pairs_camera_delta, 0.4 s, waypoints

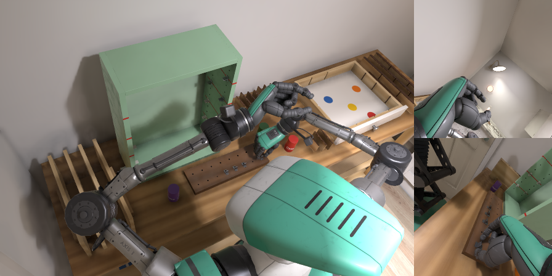R 218 70 1309, -15 60 79, -89 26 -36, 10, tips 15 29 125, 15 65 126, 6 43 74, -10 41 66, -21 39 60. L 229 -81 762, 98 15 -13, -19 93 -31, 9, tips 15 -30 124, 15 -65 125, 7 -43 74, -10 -40 66, -22 -39 59. Base. Camera 1126, 10 -57 -81

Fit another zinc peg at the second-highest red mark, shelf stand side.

R: position x=+0 y=+0 z=+1 grip=-5 thumb thumb_x=+0 thumb_y=+6 thumb_z=+0 index index_x=+1 index_y=-6 index_z=+0 middle middle_x=+0 middle_y=+0 middle_z=+0 ring ring_x=+0 ring_y=+0 ring_z=+0 little little_x=+0 little_y=+0 little_z=+0 | L: grip=+1 thumb thumb_x=+0 thumb_y=+0 thumb_z=+0 index index_x=+0 index_y=+0 index_z=+0 middle middle_x=+0 middle_y=+0 middle_z=+0 ring ring_x=+0 ring_y=+0 ring_z=+0 little little_x=+0 little_y=+0 little_z=+0 | base forward=+0 left=+0 turn_left=+0.0
